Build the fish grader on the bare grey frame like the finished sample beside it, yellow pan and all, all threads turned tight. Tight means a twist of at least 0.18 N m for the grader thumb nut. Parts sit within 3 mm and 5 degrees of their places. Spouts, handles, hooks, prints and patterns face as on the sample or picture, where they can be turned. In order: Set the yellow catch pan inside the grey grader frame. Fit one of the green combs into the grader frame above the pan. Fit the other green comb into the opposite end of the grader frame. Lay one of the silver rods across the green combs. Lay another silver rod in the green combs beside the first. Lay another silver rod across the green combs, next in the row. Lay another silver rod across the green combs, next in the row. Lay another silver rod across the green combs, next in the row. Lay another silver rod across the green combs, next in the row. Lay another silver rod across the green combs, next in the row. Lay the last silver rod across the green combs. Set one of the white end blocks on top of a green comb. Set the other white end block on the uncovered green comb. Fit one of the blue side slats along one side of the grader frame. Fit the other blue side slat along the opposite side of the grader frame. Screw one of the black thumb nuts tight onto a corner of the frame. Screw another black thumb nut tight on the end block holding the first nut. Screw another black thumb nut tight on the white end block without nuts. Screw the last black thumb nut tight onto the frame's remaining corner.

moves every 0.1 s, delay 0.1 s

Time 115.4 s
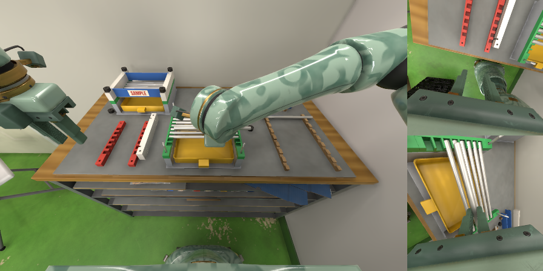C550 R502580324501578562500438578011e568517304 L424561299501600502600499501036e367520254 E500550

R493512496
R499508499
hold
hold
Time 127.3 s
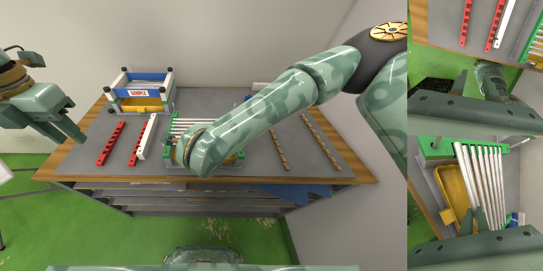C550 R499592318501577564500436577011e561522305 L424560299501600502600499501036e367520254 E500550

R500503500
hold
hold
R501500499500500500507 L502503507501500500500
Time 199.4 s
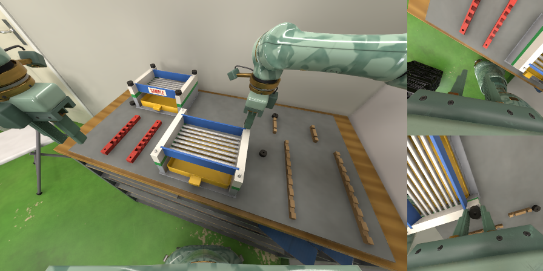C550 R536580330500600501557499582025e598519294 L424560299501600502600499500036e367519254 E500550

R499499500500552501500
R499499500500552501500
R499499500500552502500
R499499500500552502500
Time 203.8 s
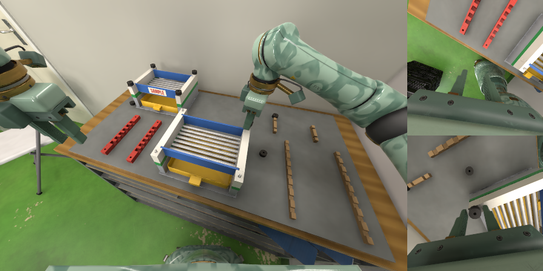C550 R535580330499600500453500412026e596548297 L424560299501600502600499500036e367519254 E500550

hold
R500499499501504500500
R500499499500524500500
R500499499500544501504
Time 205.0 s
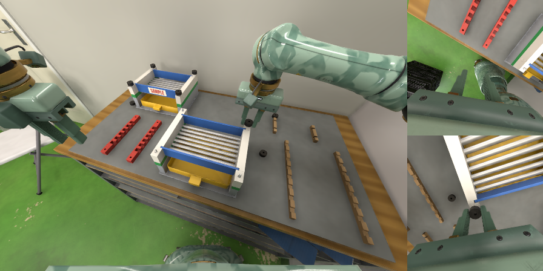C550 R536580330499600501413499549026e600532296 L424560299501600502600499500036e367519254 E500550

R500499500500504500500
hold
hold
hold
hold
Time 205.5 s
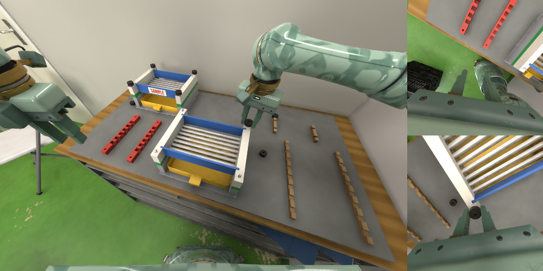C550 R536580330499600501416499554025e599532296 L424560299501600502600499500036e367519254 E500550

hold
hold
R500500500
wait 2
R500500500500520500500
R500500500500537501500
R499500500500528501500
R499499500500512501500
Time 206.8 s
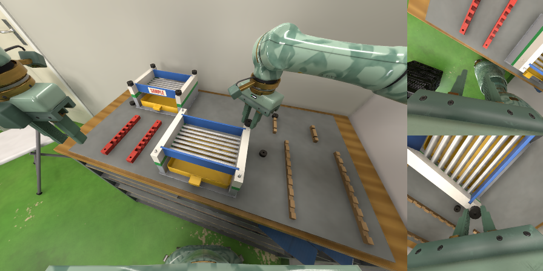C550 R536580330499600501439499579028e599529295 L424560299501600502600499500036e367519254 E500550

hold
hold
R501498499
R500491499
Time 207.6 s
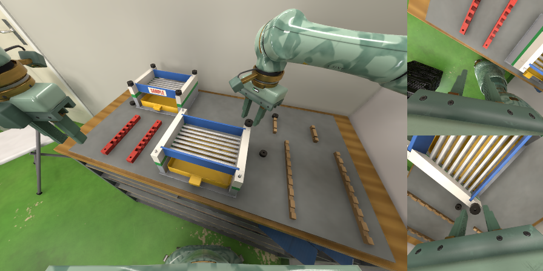C550 R536573330499600501436499577039e600524294 L424560299501600502600499500036e367519254 E500550

R520497489500467500500
R524504487500459500500
R525506485500456499504
R525509485500456499500
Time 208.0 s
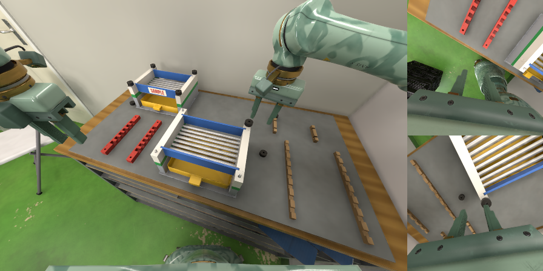C550 R546572324499600501404499528043e609530289 L424560299501600502600499500036e367519254 E500550

R523514486500459499500
R518527489500469499500
R511539493500480500500e509535490
R505545497499490500500
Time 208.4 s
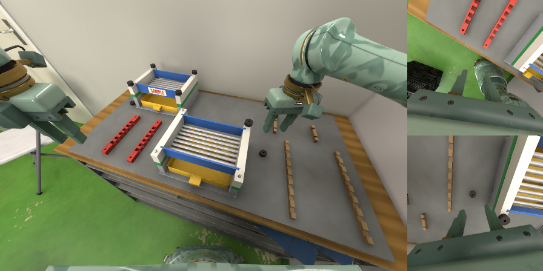C550 R554581320500600501401500483043e615542283 L424560299501600502600499500036e367520254 E500550

R502543499
R500532499
R500520499
R500509500
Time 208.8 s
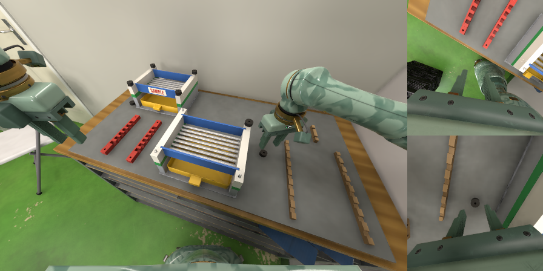C550 R554597320500600500403500478043e616552281 L424560299501600502600499500036e367519254 E500550

hold
hold
hold
hold
R500506499
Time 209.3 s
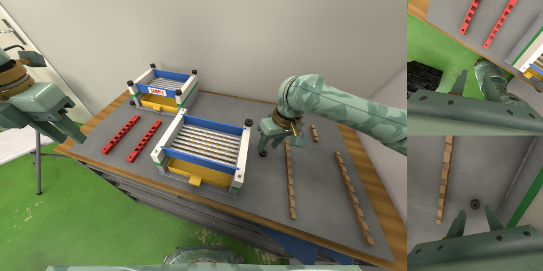C550 R554599320500600500402500478043e615552281 L424560299501600502600499500036e367519254 E500550

R499513499501501500500
R500518499
R500520500
R500517500
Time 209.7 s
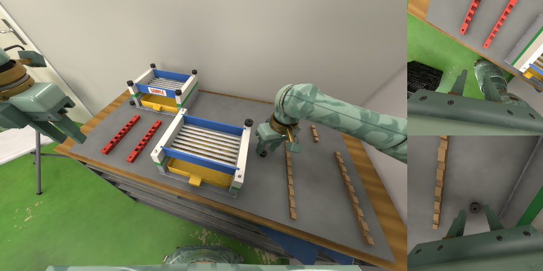C550 R554606320500600501402500479043e615557280 L424560299501600502600499500036e367519254 E500550

R500511499
R500505499
hold
hold
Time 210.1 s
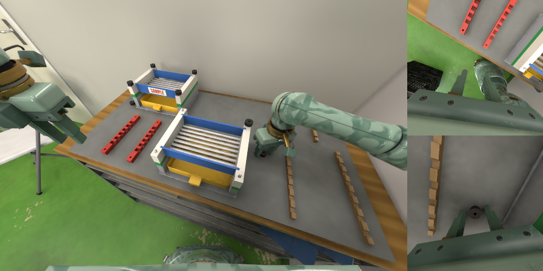C550 R554609320500600501402500479043e615558280 L424560299501600502600499500036e367519254 E500550

R500499500500500500476
hold
hold
hold
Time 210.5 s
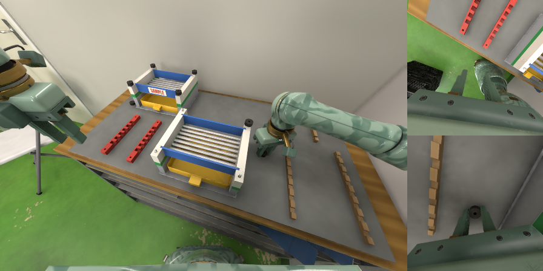C550 R554609320500600501402500479025e615558280 L424560299501600502600499500036e367519254 E500550

hold
R499500499500500500494
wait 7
R500492499
R500482499
R500470500500499500500
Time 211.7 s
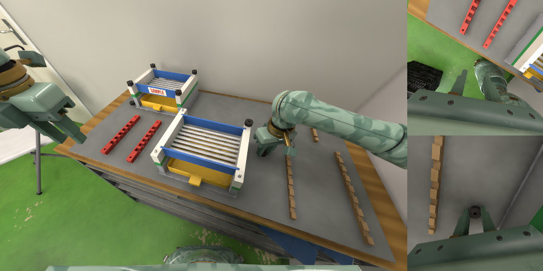C550 R554606319500600501402500479025e615556280 L424560299501600502600499500036e367519254 E500550

R499461499500498500500
R496457496500492500500
R492457491499485500500
R486461485499474500500
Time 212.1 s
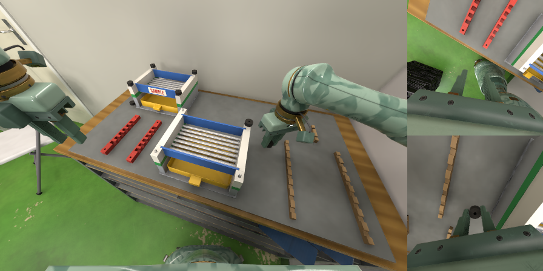C550 R552588317499600501406500467025e615546283 L424560299501600502600499500036e367519254 E500550

R480466479500463500500
R476474475500457500500
R475482474500455499500
R475489474499454500500
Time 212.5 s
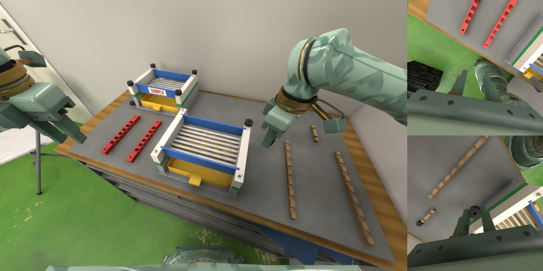C550 R543576307500600501442501419025e610541288 L424560299501600502600499500036e367519254 E500550

R475492474499454500500
R475493473500454500500e479496515
R474492473500454500500e479491515
R474492473499455500500e475495516
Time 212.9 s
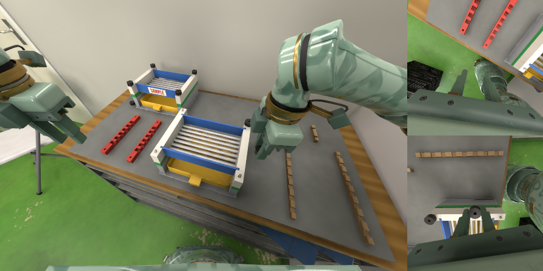C550 R532573296500600501508501400025e601539295 L424560299501600502600499500036e367519254 E500550

R475493474499456500500
R479497478499461500500
R483502482500468500500
R489508489500480501500
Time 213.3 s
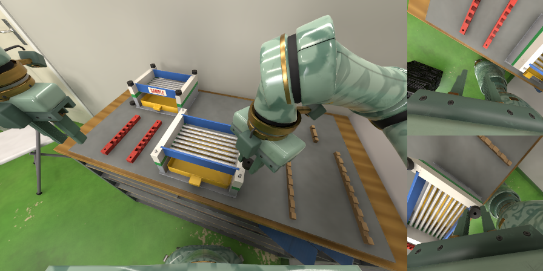C550 R523572286501600501563500422025e589540301 L424560299501600502600499500036e367519254 E500550

R496511495500492501500
R499508498
R500503499500500500500
hold
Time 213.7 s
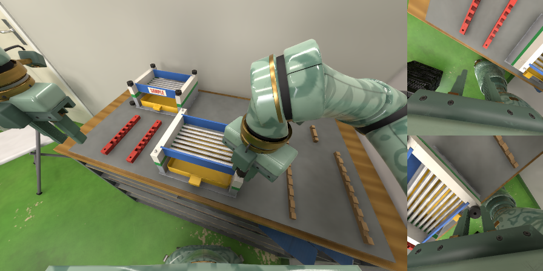C550 R521575285500600501568501427025e588544301 L424560299501600502600499500036e367519254 E500550

hold
hold
R500503499499500500500
R500507499
R500508499
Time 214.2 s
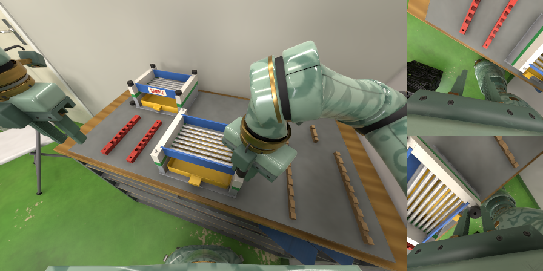C550 R521576285500600500568500427025e588546301 L424560299501600502600499500036e367519254 E500550

R500507499
R500505500
R500505500
hold
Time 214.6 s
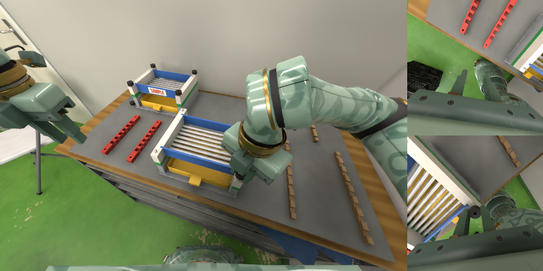C550 R521579285500600500568500427025e588548301 L424560299501600502600499500036e367519254 E500550

hold
R500502499500522500500
R500502499500544500500
R500502499499552500500e506483499
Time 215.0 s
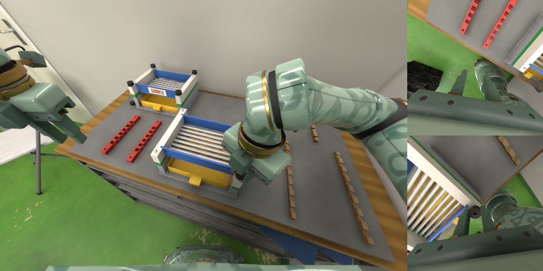C550 R521579285500600500551500414025e589544301 L424560299501600502600499500036e367519254 E500550

R500502499499552500500
R500502499499553500500
R500502499499553500500
R500502499499553500500e503483498
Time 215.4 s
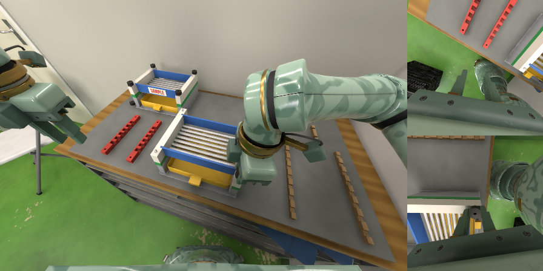C550 R521579285500600500475500403025e592535300 L424560299501600502600499500036e367519254 E500550

R500502499499553500500
R500502499499553500500
R500502498499552500500
R500502498499553500500
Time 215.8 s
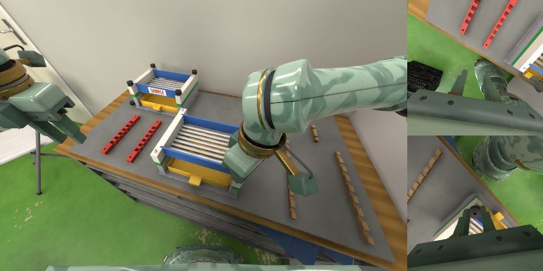C550 R521579285500600501414500449025e592526299 L424560299501600502600499500036e367519254 E500550

R500502498499553500500
R499502498499553500500
R499501498499553500500
R499501498499553500500
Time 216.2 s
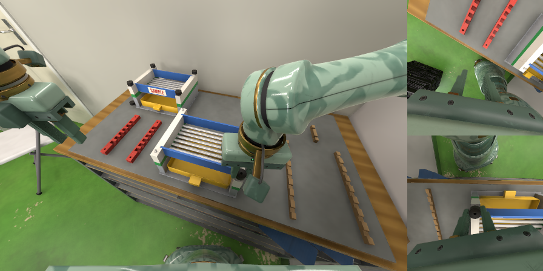C550 R521579285500600501403500525025e592516296 L424560299501600502600499500036e367519254 E500550

R499501498499553500500
R499501498499553500500
R499501498499552501500
R499501499499552501500
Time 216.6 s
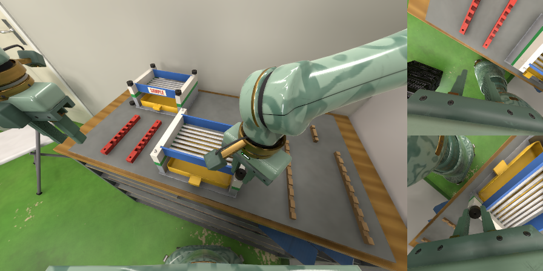C550 R522579285500600501450500586025e591507293 L424560299501600502600499500036e367519254 E500550

R499501499499553501500
R498501499499553500500
R498501499499553500500
R498501499499553501500
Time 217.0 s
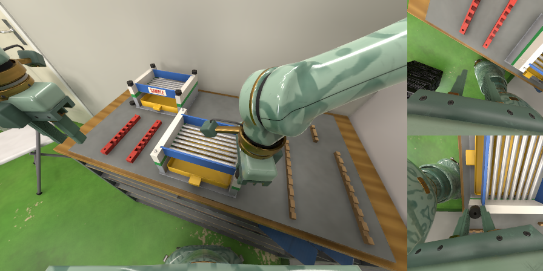C550 R521579285500600501525499597025e588497289 L424560299501600502600499500036e367519254 E500550

R499501499499553501500
R499501499499553501500
R499501499499553501500
R499501499499553501500
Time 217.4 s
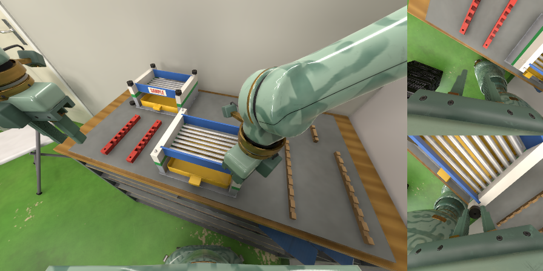C550 R522579285500600500587499550025e584488284 L424560299501600502600499500036e367519254 E500550

R499501500499549501500e494492495
R499501500499531501500
hold
hold
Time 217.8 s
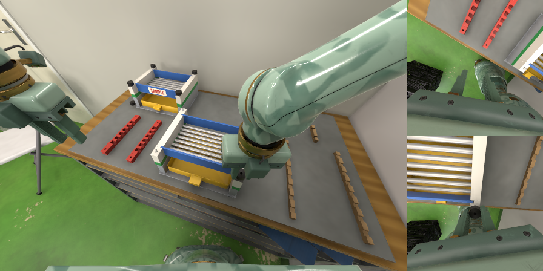C550 R521580285500600500600500496025e581485282 L424560299501600502600499500036e367519254 E500550

hold
R499501500500500501510
hold
hold
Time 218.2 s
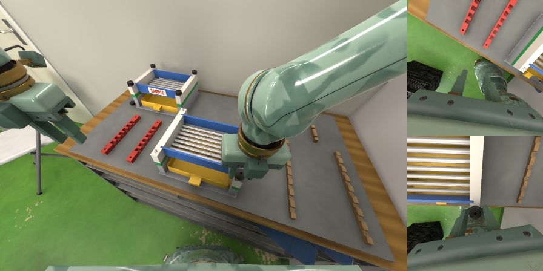C550 R521580285500600500600500495035e581485282 L424560299501600502600499500036e367519254 E500550

hold
R500499499500488500500
R500499499500467500500
R500500500500453500500
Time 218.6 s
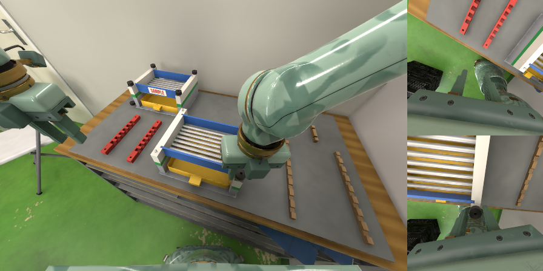C550 R521580285500600500598500518035e583488284 L424560299501600502600499500036e367519254 E500550

R501500500500449501500
R500500500500448501500
R500500499500448500500
R500500500501448500500
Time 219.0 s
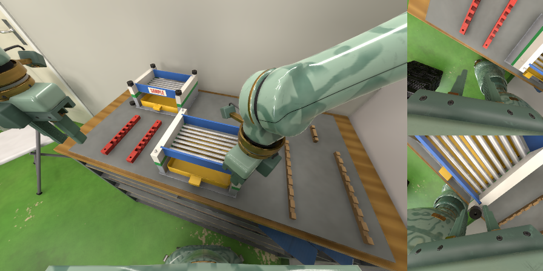C550 R521580285500600499557501582035e588498290 L424560299501600502600499500036e367519254 E500550

R500500500501448500500
R500500499500448500500
R500500499500448500500
R500500500500449501500
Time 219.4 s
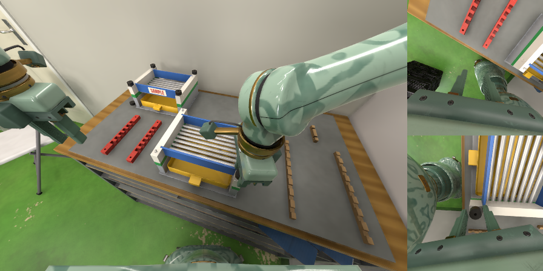C550 R521580285500600499482501598035e591507294 L424560299501600502600499500036e367519254 E500550

R500500500500449501500
R500500499501448500500
R500500499501448500500e500523507
R500500499500448500500
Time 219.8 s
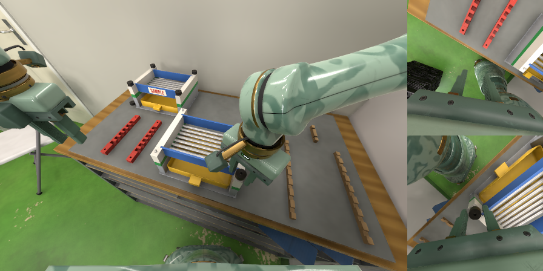C550 R521580285500600500418500557035e592517297 L424561299501600502600499500036e367520254 E500550

R500500500500448500500
R500500500501448501500
R500500499500449501500
R501500499500449500500
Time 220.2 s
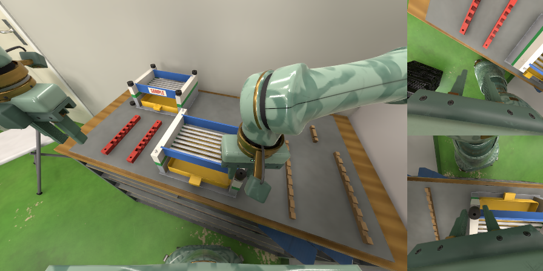C550 R521580285500600499402499483035e593526299 L424561299501600502600499500036e367520254 E500550

R500500500501448500500e497522504
R500500500501448501500
R500500499500448500500
R500500499500448500500e495523503
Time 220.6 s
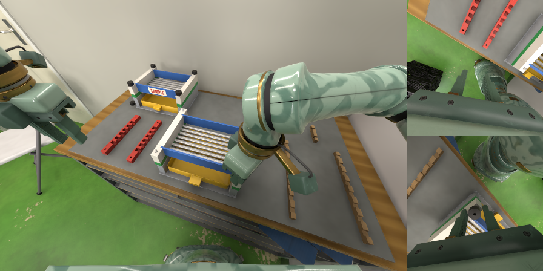C550 R521580285500600500443500418035e592536300 L424561299501600502600499500036e367520254 E500550

R500500499500448500500
R500500500500460500500
R500499500500481500500
hold
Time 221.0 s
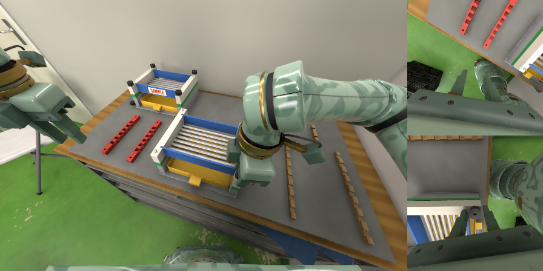C550 R521580285500600499496499400035e590542300 L424560299501600502600499500036e367519254 E500550

hold
R500500499500501500484
hold
R500500499500500500500
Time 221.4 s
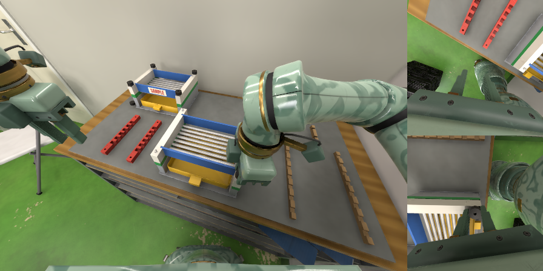C550 R521580285500600499495499400025e590542300 L424560299501600502600499500036e367519254 E500550

hold
R500500499500512500500
R500500499500533500500
R500500499500548500500e504481498
R500500499500553500500
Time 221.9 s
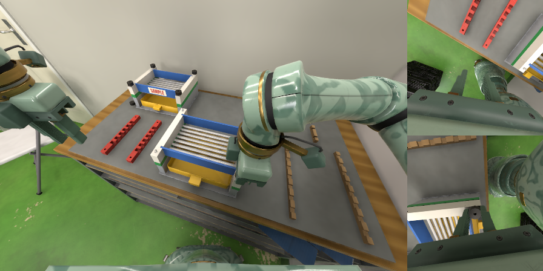C550 R521580285500600500464500407025e591537300 L424560299501600502600499500036e367519254 E500550

R500500499500554500500
R500500498499553500500
R500499498499553500500e501480497
R500499498499553500500
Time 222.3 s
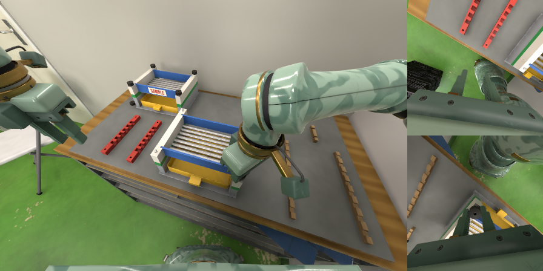C550 R521580285500600500408500462025e593528299 L424561299501600502600499500036e367520254 E500550

R500499498499553500500
R499499498499553500500
R499499498499553500500
R499499498499553500500
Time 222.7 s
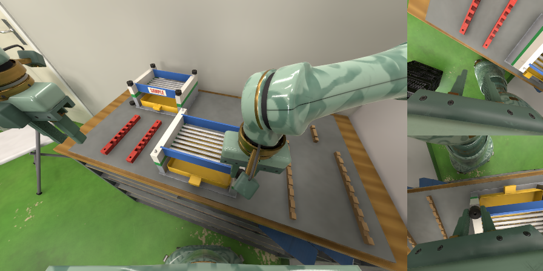C550 R521580285500600501408499540025e593517296 L424560299501600502600499500036e367519254 E500550

R499499498499553500500
R499499498498553500500
R499499498498553500500
R499499499498554500500
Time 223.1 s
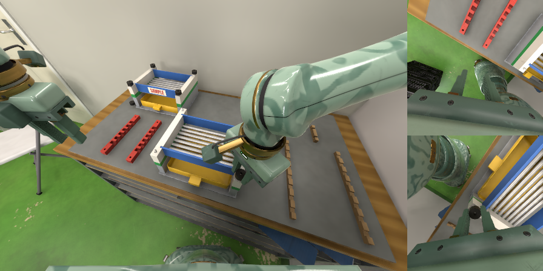C550 R522580285500600501465499594025e591508293 L424560299501600502600499500036e367519254 E500550

R499499499498554500500
R499499499499553500500e494482493
R498499499499553500500
R499499499499553500500
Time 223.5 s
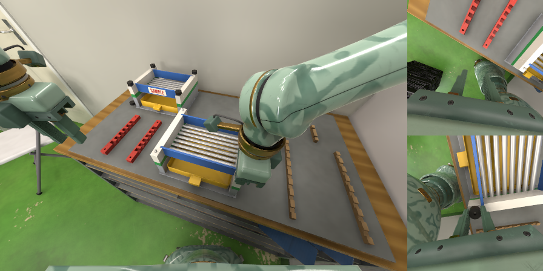C550 R522580285500600501543499590025e588499290 L424560299501600502600499500036e367519254 E500550

R499499499499553500500
R499499499499553500500
R499499499499553501500
R499499500499553501500
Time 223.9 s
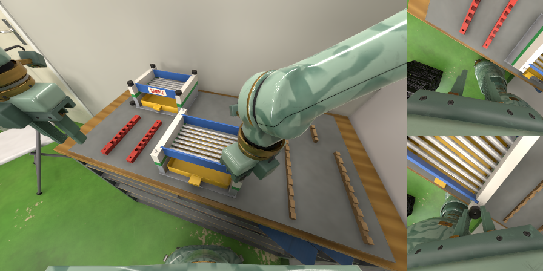C550 R522580285500600500595500532025e584489285 L424560299501600502600499500036e367519254 E500550

R499499500499553501500e493487491
R499499500499554500500e498496497
R499499500499553500500
R499499500499553500500
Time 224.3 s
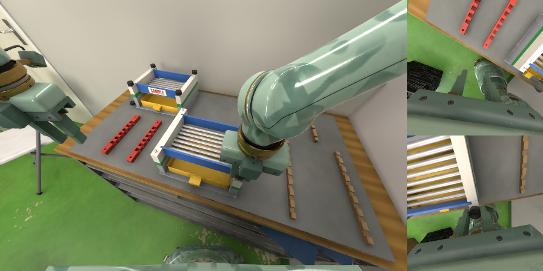C550 R521580285500600500588500453025e580484281 L424560299501600502600499500036e367519254 E500550

R500499500500541500500
R500499500500520500500
hold
hold
